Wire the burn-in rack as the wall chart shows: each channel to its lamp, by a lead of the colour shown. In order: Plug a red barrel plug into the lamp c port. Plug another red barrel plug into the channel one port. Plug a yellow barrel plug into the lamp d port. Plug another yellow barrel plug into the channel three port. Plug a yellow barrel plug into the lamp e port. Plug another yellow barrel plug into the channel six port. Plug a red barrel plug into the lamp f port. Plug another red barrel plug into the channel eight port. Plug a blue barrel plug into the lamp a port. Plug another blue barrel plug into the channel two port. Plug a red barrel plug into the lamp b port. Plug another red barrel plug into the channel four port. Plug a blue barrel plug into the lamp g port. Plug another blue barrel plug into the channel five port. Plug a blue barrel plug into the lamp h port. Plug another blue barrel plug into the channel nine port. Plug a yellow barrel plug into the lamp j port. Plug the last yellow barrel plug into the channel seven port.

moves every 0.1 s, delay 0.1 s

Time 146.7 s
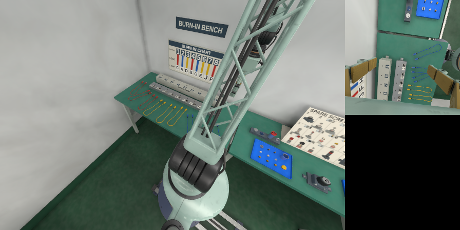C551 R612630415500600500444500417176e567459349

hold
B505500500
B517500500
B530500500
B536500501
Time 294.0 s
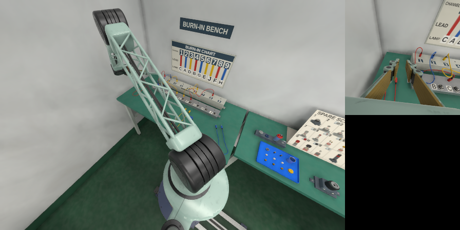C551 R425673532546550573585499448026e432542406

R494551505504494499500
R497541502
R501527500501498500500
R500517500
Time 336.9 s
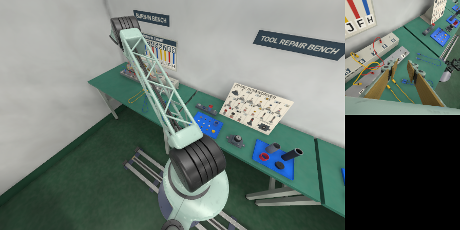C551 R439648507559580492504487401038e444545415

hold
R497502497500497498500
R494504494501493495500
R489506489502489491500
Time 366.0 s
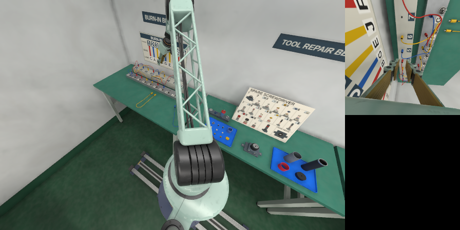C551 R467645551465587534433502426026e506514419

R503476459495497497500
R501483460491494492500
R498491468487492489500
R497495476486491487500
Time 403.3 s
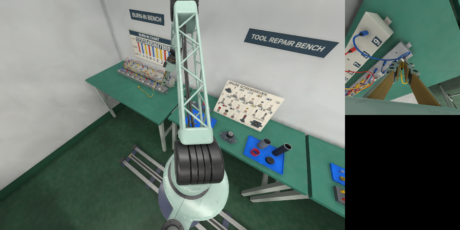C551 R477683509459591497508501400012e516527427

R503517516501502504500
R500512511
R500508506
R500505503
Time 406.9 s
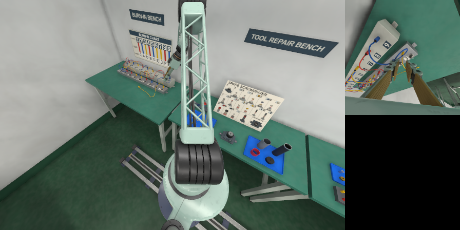C551 R481666514453588500505503400026e520517422

R489455500
R481459502498500501500
R473470504496504502500
R471481506495508504500
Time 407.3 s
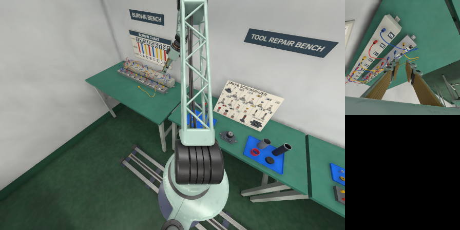C551 R474648515452588499502500400026e516509417

R477492505495508504500
R487498503497506504500
hold
hold
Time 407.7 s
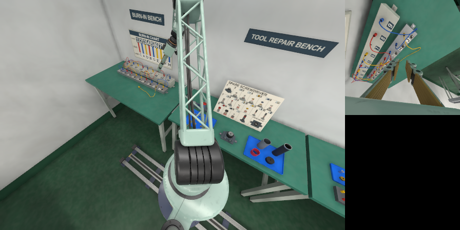C551 R467646516449586500493495400026e514510417

R500500500
hold
R499500500499500500500
R496500501498503501500
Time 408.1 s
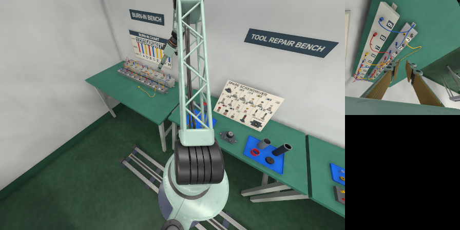C551 R467646516448585500493495400026e514510417

R492500502496507503500
R489501502494512505500
R487502503492515506500
R487502503491515507500
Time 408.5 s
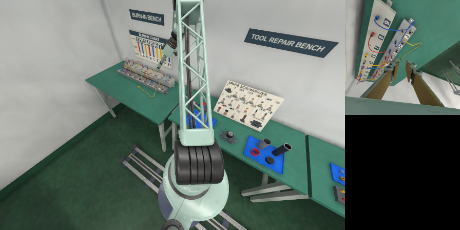C551 R462646517443582501478485404026e514511418

R488502503491515507500
R490503502491516507500
R491503501491515507500
R491503502491515507500
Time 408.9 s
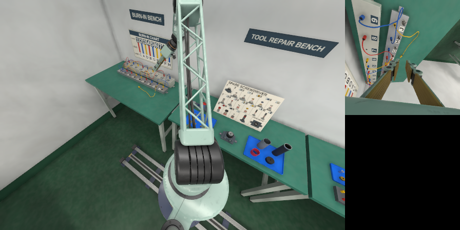C551 R458647518437578503460471413026e515513419

R491503502491515507500
R491503501490515506500
R491504501490515506500
R490504501490514507500
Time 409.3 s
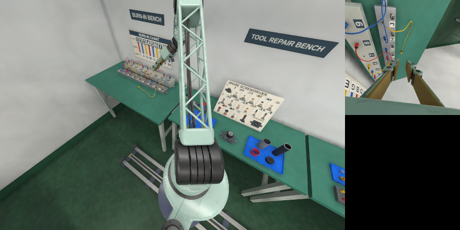C551 R454649519431572507445455429026e515515420

R491503501490514507500
R491504501489514507500
R491503501489514507500
R491504502489514507500
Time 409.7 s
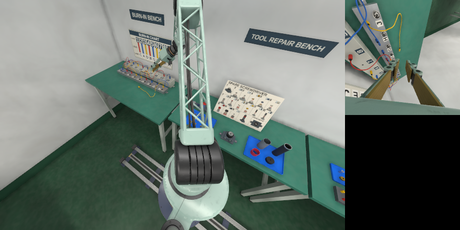C551 R450650519426567511438439451026e515516421

R491504501490514507500
R490504501490514506500
R490504500489514506500
R490505500488514507500
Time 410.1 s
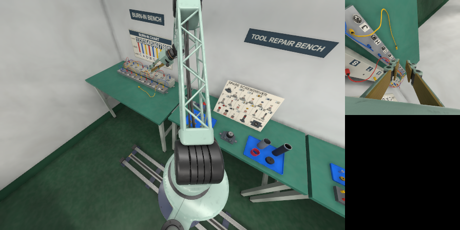C551 R446652520423562516436427476026e513517422

R491505501489514507500
R491505501489513507500
R490504500489513507500
R490505500488513507500
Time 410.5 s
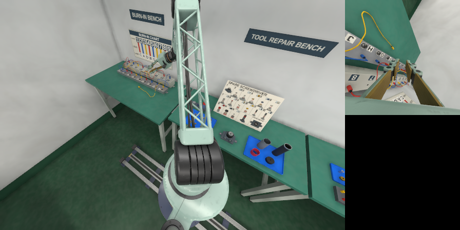C551 R441654520421557523443418506026e512518422

R490505500488513507500
R490505501489513507500
R490506500489513507500
R490506500489513507500
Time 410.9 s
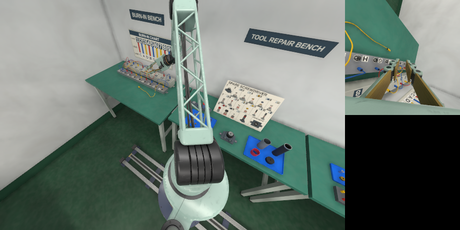C551 R437656520420553528454416529026e509519423

R490506500488513507500
R490505500488513508500
R490505500489513508500
R490506500489513507500
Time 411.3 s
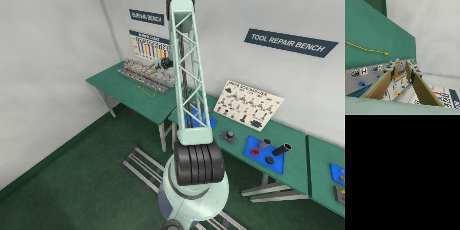C551 R433659520420550534471419551026e506521423

R489505500489513507500
R489505500488513508500
R490506500488513508500
R490506500489513508500
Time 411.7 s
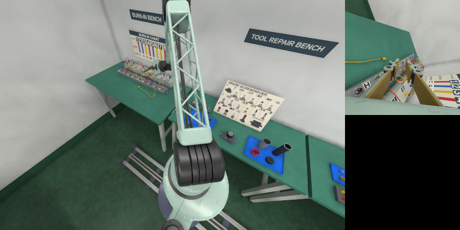C551 R428662520422547542495430571026e501521423

R489506499489513508500
R490507500489513508500
R490507500489513508500
R489506500489513508500
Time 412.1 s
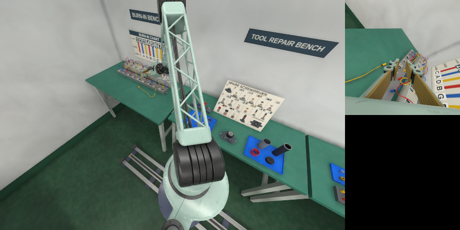C551 R424664520425546548515442580026e495523423

R489506500489513508500
R489507500489513508500
R489507500490513508500
R488507500490513508500
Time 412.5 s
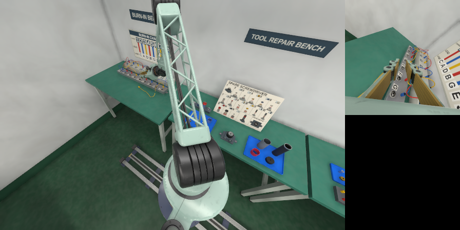C551 R418667520430545555540462583026e489524422

R488508500490513508500
R487509500490514508500
R487511500490514509500
R485513501490514509500
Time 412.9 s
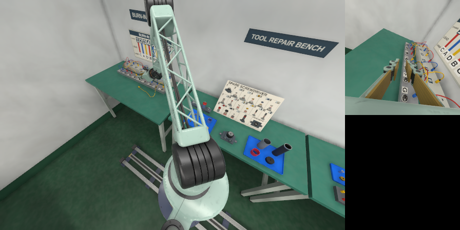C551 R413671520434545560558479579026e481526421

R484518502490513508500
R483528501492512507500
R486538501494510506500
R491537501497506503500
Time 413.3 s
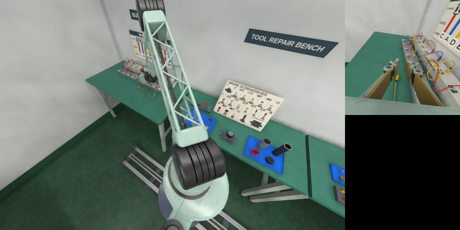C551 R407681521440547565572498569026e471535423

R497530500
R500520499500501500500
R500513500
R500505500
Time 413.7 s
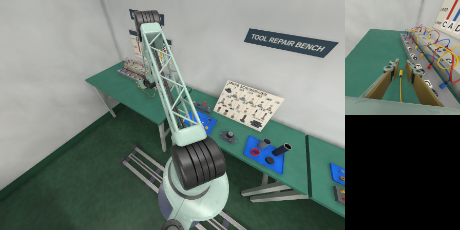C551 R405693521441547566575501566026e469543425

hold
R500500500
hold
R500502500
R500508500
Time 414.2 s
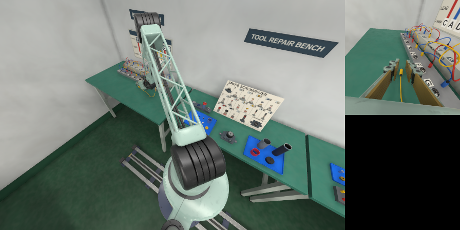C551 R405693521441547566575501566026e469544425

R499515501
R499519501
R500519500501500500500
R500515500
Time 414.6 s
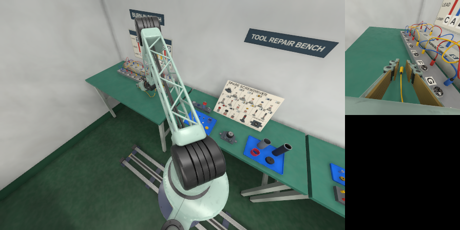C551 R405700521441547566575501566026e468550428

R500511500
R500507499
R500505500
hold
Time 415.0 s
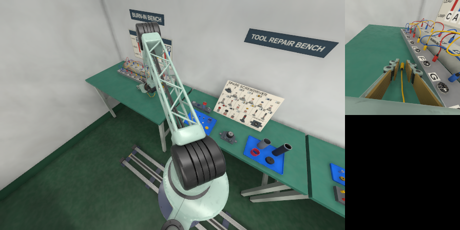C551 R405704521441546566575500566026e467554428

hold
hold
R500500500500500500474
R500500500
hold
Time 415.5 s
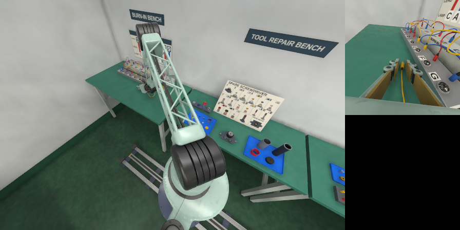C551 R405705521441546566575500566018e467554428

hold
hold
hold
R502494499
